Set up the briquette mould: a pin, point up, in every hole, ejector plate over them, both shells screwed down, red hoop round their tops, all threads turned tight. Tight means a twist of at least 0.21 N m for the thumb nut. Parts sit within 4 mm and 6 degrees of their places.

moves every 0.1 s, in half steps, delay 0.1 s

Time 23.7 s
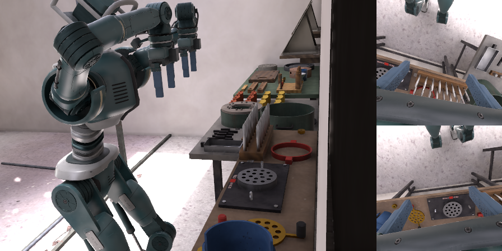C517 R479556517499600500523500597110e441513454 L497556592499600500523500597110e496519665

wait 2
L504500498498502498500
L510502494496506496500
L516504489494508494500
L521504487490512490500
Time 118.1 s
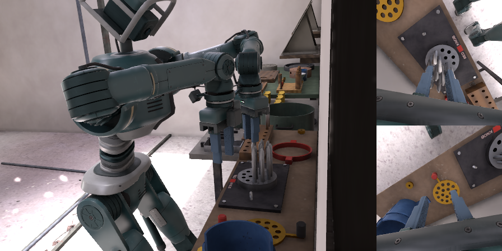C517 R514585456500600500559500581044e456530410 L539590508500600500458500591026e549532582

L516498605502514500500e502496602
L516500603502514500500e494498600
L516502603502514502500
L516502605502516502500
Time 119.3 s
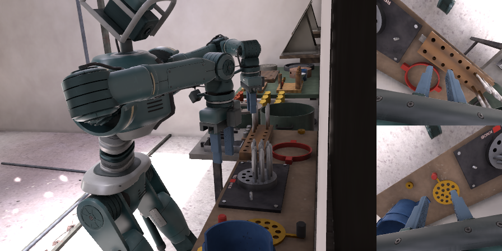C517 R514585456500600500558500581044e456530410 L550591575500600500489500599026e530541644

L518502603502514500500
L516500605502514500500
L516504605502514500500
L516518593502512500500
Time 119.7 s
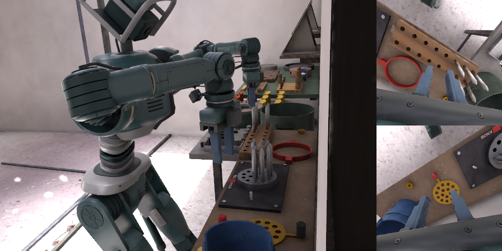C517 R514585456500600500558500581044e456530410 L554591598500600500500500600026e514547658

L513534578502508502500
L506546546502506500500
L503548514
L500540500
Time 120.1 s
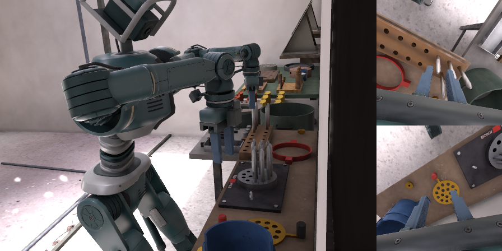C517 R514585456500600500559500581044e456530410 L556599611500600500506500600026e503551663

L500526498
L500514498
hold
hold
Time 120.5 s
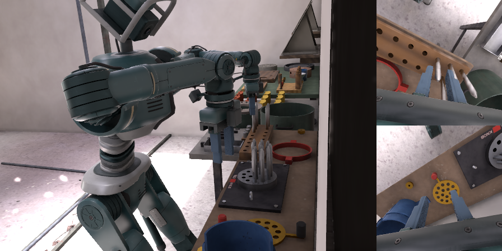C517 R514585456500600500558500581044e456530410 L556604611500600501506499600026e503552663

L500498500500500500474
hold
hold
hold
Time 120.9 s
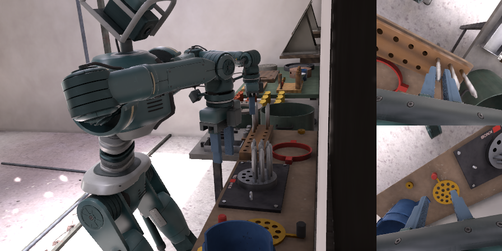C517 R514585456500600500558500581044e456530410 L556604611500600501506499600011e503552663

hold
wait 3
L500484500
L500468500
L500450500
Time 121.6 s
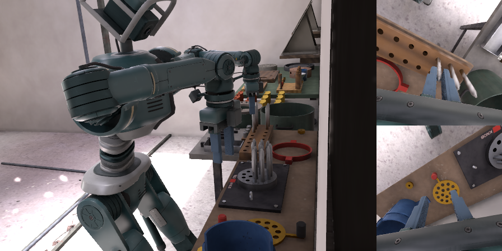C517 R514585456500600500558500581044e456530410 L556603611500600500506500600011e503552663

L500440494
L498450462
L497466426
L496484402e569474463
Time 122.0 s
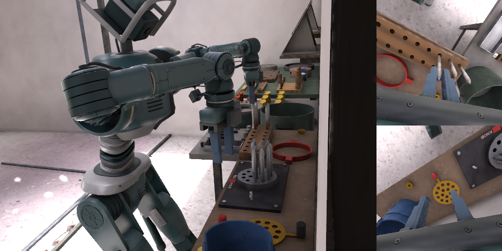C517 R514585456500600500558500581044e456530410 L555591605500600501506499600011e510549660

L495498392e574468455
L493504390e576468445
L491506388498500500500
L489504390
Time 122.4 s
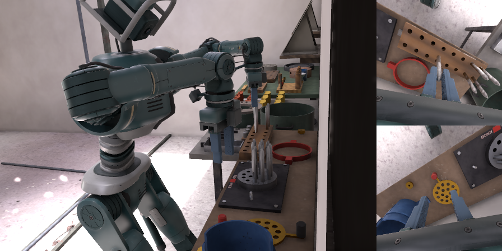C517 R514585456500600500558500581044e456530410 L554590582500600502506499600011e527542648

L485504393
L477504393e561476417
L471504393498500500500
L466502395
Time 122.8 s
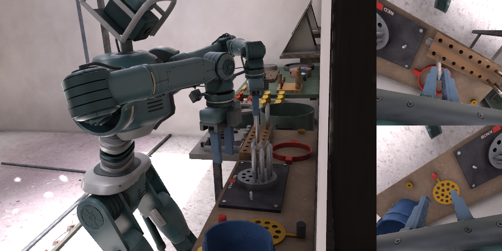C517 R514585456500600500558500581044e456530410 L550591558499600501506499600011e541537629

L462504398
L462502398e534484400
L462502398498500500500e526484397
L462504398e518488395
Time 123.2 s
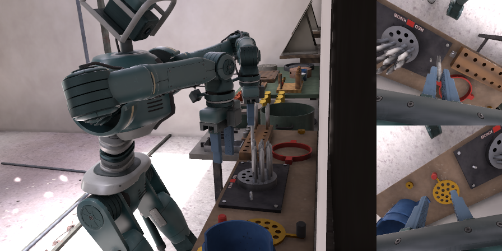C517 R514585456500600500558500581044e456530410 L542592535499600501506499600011e549534606

L462504398
L470508399
L478510405
L489510426
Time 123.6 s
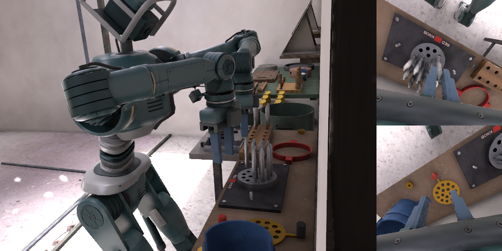C517 R514585456500600500558500581044e456530410 L535593515499600501506499600011e550534588

L496508454
L501504480
hold
L500500500
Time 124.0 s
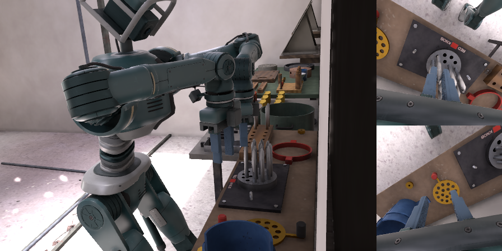C517 R514585456500600500558500581044e456530410 L533595504499600501506499600011e549535576

hold
hold
L502502500
L502504500
L502508500
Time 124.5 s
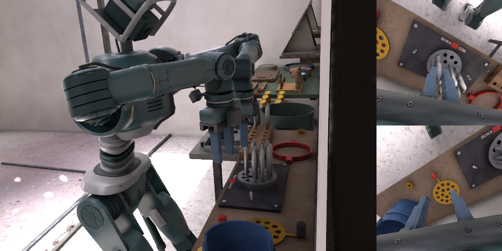C517 R514585456500600500558500581044e456530410 L533595503499600501506499600011e549535576

L500510500
L500510500
L500510500
L498510500
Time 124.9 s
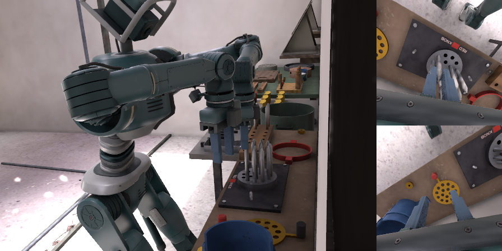C517 R514585456500600500559500581044e456530410 L533598503499600501506499600011e549537576

L498510500
L500510500
L500510502
L500512502
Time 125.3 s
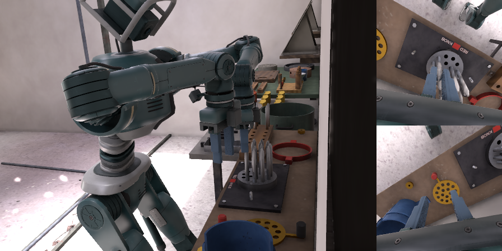C517 R514585456500600500559500581044e456530410 L533600503500600501506499600011e550538576

L500512500
L500508500
L500504500500500500510
L500502500500500500504
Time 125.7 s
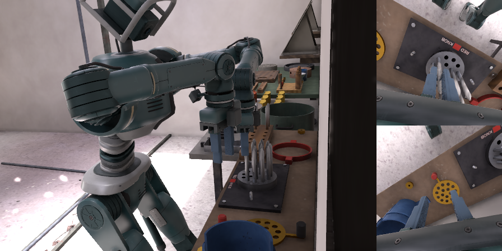C517 R514585456500600500558500581044e456530410 L533602503499600501506499600011e550539576

hold
hold
hold
hold
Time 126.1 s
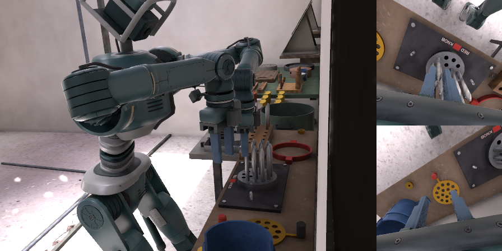C517 R514585456500600500558500581044e456530410 L533602503499600501506499600015e550539576

L500486500
L500470500
L500454500
L502446506500500500511
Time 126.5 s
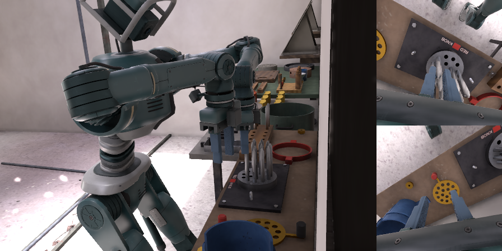C517 R514585456500600500558500581044e456530410 L533599503499600501506499600015e550538576

L512458536
L523476569e505482572
L530490589
L532498595
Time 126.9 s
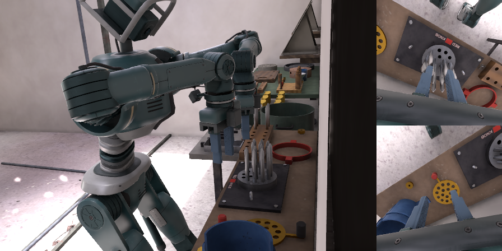C517 R514585456500600500558500581044e456530410 L537590514500600500506500600026e550533590

L532502597
L530502597
L530500595
L532500597
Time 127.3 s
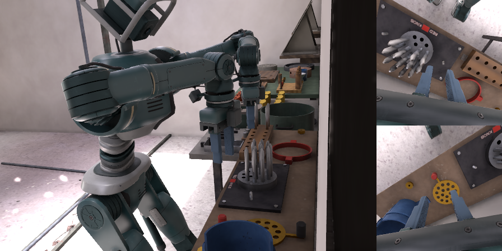C517 R514585456500600500558500581044e456530410 L544590535499600500506500600026e548535613

L532502597e466508592
L530502597
L530500597
L532500595
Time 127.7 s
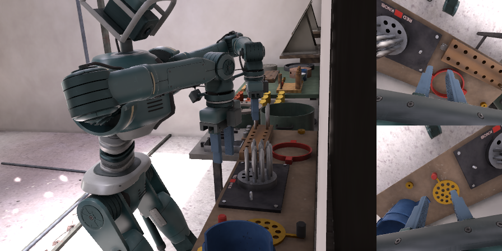C517 R514585456500600500558500581044e456530410 L550590554499600500506500600026e541537628

L532502595502500500500
L532502597
L530500597
L530500597
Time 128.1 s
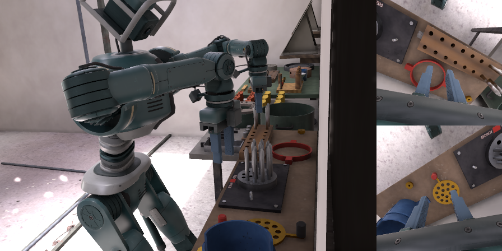C517 R514585456500600500558500581044e456530410 L557591575499600500506500600026e530542645

L530502597
L532502595502498500500
L530500595
L530504595502500500500
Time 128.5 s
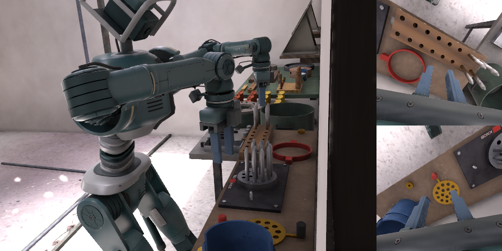C517 R514585456500600500559500581044e456530410 L564591599499600500506500600026e516547657

L528518587
L521534569
L512546540
L504548512
